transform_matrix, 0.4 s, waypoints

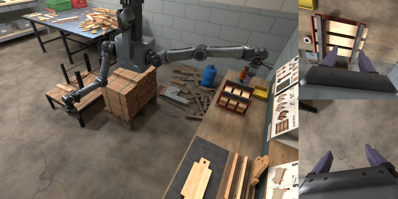R 536 -357 603, 0 0 -100, 0 100 0, 94. L -16 919 1089, -1 0 -100, 100 -9 0, 60. Base. Camera 1152 719 1746, -67 -33 -66, -45 89 2
right matrix: -1.000 0.000 0.000 0.536 0.000 1.000 0.000 -0.357 0.000 0.000 -1.000 0.603; gripper: 0.094
left matrix: 0.093 0.996 -0.005 -0.016 0.996 -0.093 -0.001 0.919 -0.002 -0.005 -1.000 1.089; gripper: 0.060
base: 0.000 0.000 0.000

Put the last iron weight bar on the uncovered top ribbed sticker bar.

done
